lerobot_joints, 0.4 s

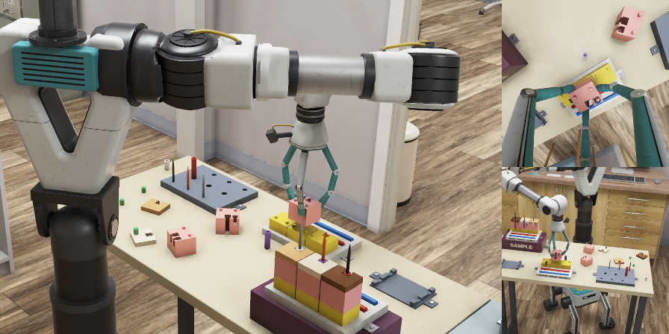R joints 99 83 -117 115 -97 73 -141, 365 -375 103, 0 0 -100, 100 -10 0, 50, tips 0 -31 199, 27 16 199, -28 17 199. Torso joints 467. Base. Camera -1150 -524 902, 89 16 -42, 19 -98 3
{"j1.pos": 99.4, "j2.pos": 83.1, "j3.pos": -117.3, "j4.pos": 115.2, "j5.pos": -97.5, "j6.pos": 73.3, "j7.pos": -141.3, "grip.pos": 29, "thumb_x.pos": 0.0, "thumb_y.pos": -30.5, "thumb_z.pos": 198.6, "index_x.pos": 26.7, "index_y.pos": 15.7, "index_z.pos": 199.0, "middle_x.pos": -28.4, "middle_y.pos": 16.9, "middle_z.pos": 199.2, "t1.pos": 467.2, "forward.pos": 0.0, "left.pos": 0.0, "turn_left.pos": 0.0}

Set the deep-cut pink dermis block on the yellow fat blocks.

{"j1.pos": 100.3, "j2.pos": 82.7, "j3.pos": -119.6, "j4.pos": 114.6, "j5.pos": -97.6, "j6.pos": 71.9, "j7.pos": -142.6, "grip.pos": 20, "thumb_x.pos": 0.0, "thumb_y.pos": -17.6, "thumb_z.pos": 195.4, "index_x.pos": 12.4, "index_y.pos": 6.9, "index_z.pos": 195.1, "middle_x.pos": -11.5, "middle_y.pos": 5.2, "middle_z.pos": 194.2, "t1.pos": 466.6, "forward.pos": 0.0, "left.pos": 0.1, "turn_left.pos": 0.0}
